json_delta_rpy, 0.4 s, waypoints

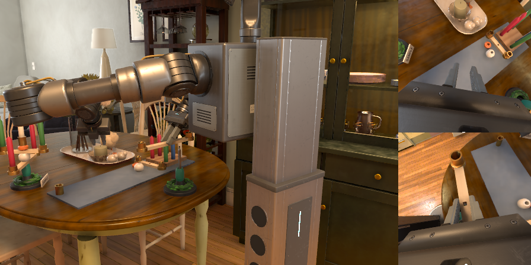R 348 133 193, -10 65 -75, 99 16 1, 23. L 518 336 185, 56 -32 -77, -49 -87 0, 28. Base. Camera -740 749 525, 79 -56 -23, -58 -82 0

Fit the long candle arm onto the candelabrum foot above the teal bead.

{"right": {"position": {"x": -41.6, "y": -30.7, "z": 9.8}, "rotation": {"roll": -0.2, "pitch": 0.4, "yaw": -3.5}, "grip": 0.12}, "left": {"position": {"x": 0.0, "y": 0.0, "z": -0.1}}}
